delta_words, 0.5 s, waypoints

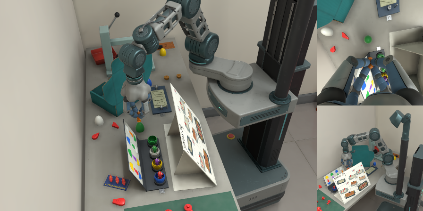R -117 872 927, -1 100 0, 65 1 -76, 10, tips 0 -14 158, 16 0 157, 0 15 158, -14 0 157. Base. Camera 1026, -3 67 74, 100 4 0

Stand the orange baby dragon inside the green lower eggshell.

R right 50 down 24 near 35 ccw 21 close 10t500509496i488500494m500486493r511500494
